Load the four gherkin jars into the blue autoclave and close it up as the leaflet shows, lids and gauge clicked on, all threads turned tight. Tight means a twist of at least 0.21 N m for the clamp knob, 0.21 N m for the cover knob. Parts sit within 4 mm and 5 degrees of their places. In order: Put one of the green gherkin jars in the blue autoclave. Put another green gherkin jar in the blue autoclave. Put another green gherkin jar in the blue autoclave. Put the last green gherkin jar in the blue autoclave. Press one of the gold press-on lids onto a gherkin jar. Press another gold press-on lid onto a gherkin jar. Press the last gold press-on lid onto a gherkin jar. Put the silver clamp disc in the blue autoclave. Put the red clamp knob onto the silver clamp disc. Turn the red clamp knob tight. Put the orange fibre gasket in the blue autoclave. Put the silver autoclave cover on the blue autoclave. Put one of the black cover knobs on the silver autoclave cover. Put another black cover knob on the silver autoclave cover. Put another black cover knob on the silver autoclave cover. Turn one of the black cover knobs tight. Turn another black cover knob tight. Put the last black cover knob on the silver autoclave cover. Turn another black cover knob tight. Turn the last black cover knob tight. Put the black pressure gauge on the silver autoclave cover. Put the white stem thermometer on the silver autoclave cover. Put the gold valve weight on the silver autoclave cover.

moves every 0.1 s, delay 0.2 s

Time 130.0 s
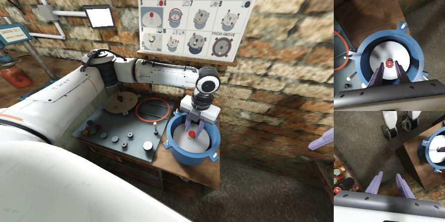C546 R603568279500600500443500582050e628517210 L529601321500600500583500444038e453531328 E525546

L475476520499462501500
L473490522499459501500
L472499523500458500500
L472505523500457500500
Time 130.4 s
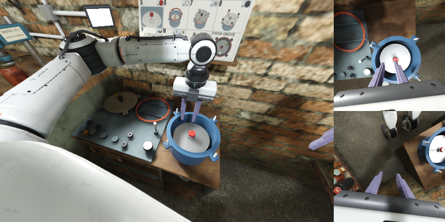C546 R603568279500600500443500582050e628517210 L519586328500600500599500488033e443524328 E525546

L472507523500457500500e475501498
L472509523500458501500e476500497
L472512522500458501500
L473516522500458500500
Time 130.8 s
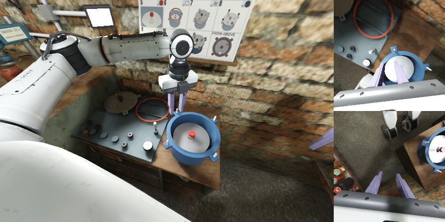C546 R603568279500600500443500582050e628517210 L507588338501600500587499550033e431525327 E525546

L473518523500458500500
L472521523500458500500
L472526522500458500500e481509495
L473537521500460500500e485512496
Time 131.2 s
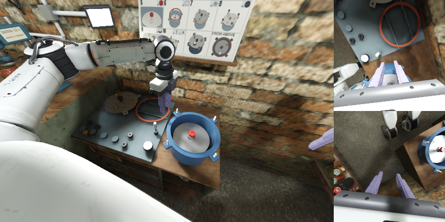C546 R603568279500600500443500582050e628517210 L495595348500600500540500592033e422529326 E525546

L477547520500464500500e490515497
L484552514500475500500
L491549507500486500500
L496537503501494500500
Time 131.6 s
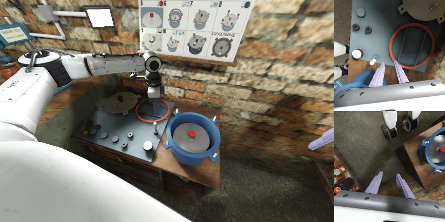C546 R603568279500600500443500582050e628517210 L485612357500600500484500599033e418536324 E525546

L499523501501498500500
L500512500
L500506500
hold
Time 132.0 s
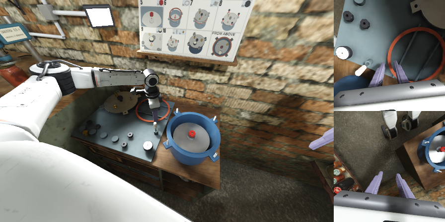C546 R603568279500600500443500582050e628517210 L483627358500600500476500597033e418541324 E525546

hold
L500500500
hold
Re501496499 L500501500e502497501
L501505500
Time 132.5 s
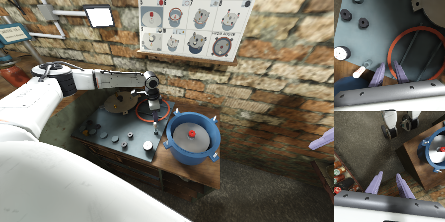C546 R603568279500600500443500582050e628517210 L483628358500600500476500597033e418541324 E525546

L501510500499500500500
L500510500
L500505500
hold
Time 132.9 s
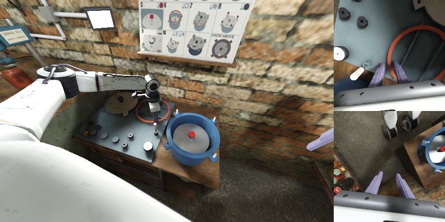C546 R603570279500600500443500582050e628517210 L483632358500600499476501597033e419543324 E525546

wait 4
L500500500500500500466
hold
hold
hold
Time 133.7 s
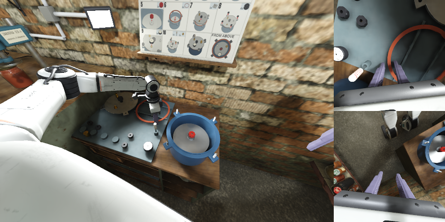C546 R603570279500600500443500582050e628517210 L483633358500600499476501597033e420543324 E525546

hold
hold
L500492500
L500478500
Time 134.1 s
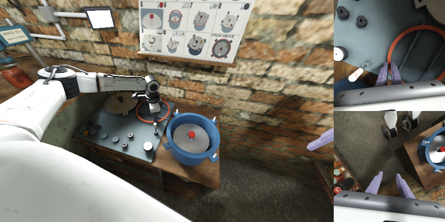C546 R603570279500600500443500582050e628517210 L483633358500600499476501597011e420543324 E525546

L501462501
L501449500
L501443497500501500500e495475500
L503442493500502500500
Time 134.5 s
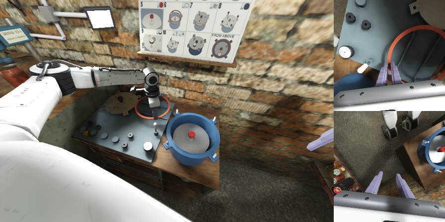C546 R603570279500600500443500582050e628517210 L483618358500600500476500597011e417538324 E525546

L508447483500506501500
L515455472500510501500
L521464462500514500500
L524473455500517500500
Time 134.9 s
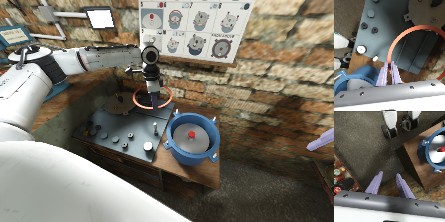C546 R603570279500600500443500582050e628517210 L487595351500600500484500599011e417529324 E525546

L525482451499518500500e516489504
L526487449499518500500e521490505
L527493448499519500500e523491505
L528498448500519500500
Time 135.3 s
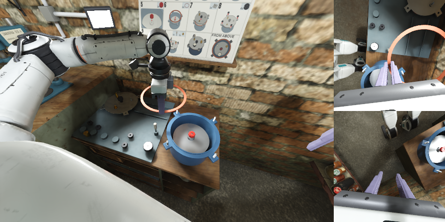C546 R603570279500600500443500582050e628517210 L497586330500600500511500599011e423524325 E525546

L527503448500519500500
L527507449499519499500
L524516454499517499500
L520528464499513500500
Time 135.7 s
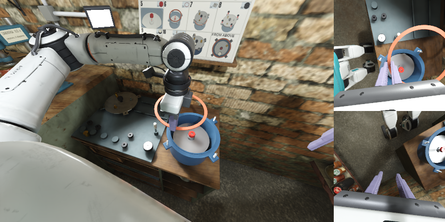C546 R603569279500600500443500582050e628517210 L508585310500600501536499593011e433521327 E525546

L513531476500508500500
L505526489500504499500
L501517498
L500510501
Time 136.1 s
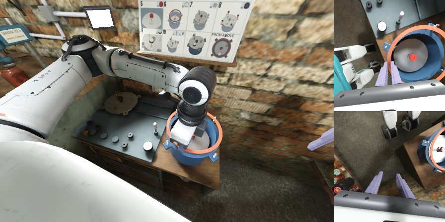C546 R603569279500600500443500582050e628517210 L515596297499600501551500586011e447526328 E525546

L500504501
L500501500
hold
hold
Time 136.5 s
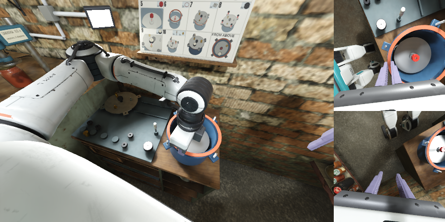C546 R603569279500600500443500582050e628517210 L515600297500600500551500586011e447529329 E525546

L499500500
L499501501
L499502501499500500500
L499503501
L500503500500500500511
L500502500
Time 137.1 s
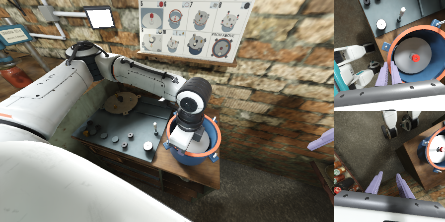C546 R603569279500600500443500582050e628517210 L515601297500600499551501586011e446530329 E525546

hold
hold
hold
hold
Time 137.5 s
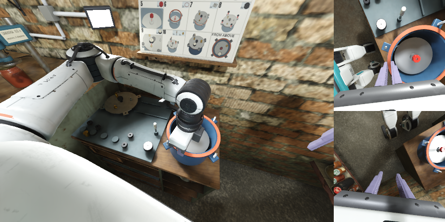C546 R603569279500600500443500582050e628517210 L515602297500600500552500586022e446530329 E525546

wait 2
L498485502500499500500e498488499
L495472506500496500540
L484471518500489499500
L471479531499481499500
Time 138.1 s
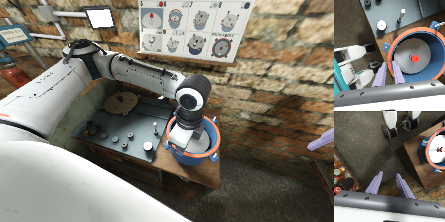C546 R603569279500600500443500582050e628517210 L514596298500600500549500587022e445526328 E525546

L462490541499475499500
L458499546499472499500
L456503548500471499500e446504485
L456503549500471499500e451503482
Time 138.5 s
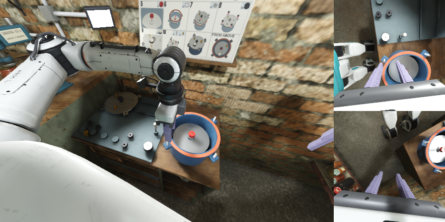C546 R603569279500600500443500582050e628517210 L499590314503600499517501599062e422526325 E525546

L456503549501471499500e456503480
L456503549501471499500
L456503549501471499500
L456503549501471499500
